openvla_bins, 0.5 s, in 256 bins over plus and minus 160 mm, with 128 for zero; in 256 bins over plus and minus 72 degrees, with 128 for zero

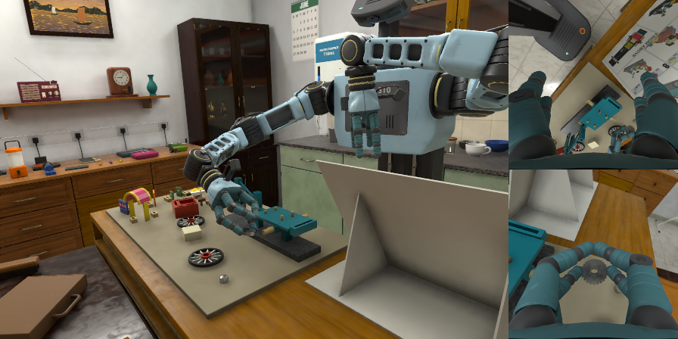R -10 118 731, 61 58 -53, -65 -1 -76, 0, tips 19 -6 129, 19 7 128, -19 25 131, -19 -22 131. L 264 -54 780, 12 97 21, -21 23 -95, 112, tips 19 66 131, 19 -66 131, -19 -66 131, -19 66 131. Base. Camera 404, -6 -97 -23

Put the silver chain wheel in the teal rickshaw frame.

143 75 168 111 117 156 0 128 128 128 128 128 128 128 127 128 128 128 128 128 128 128 128 128 128 255 128 128 128 128 128 128 128 128 128 128 128 128 128 128 128
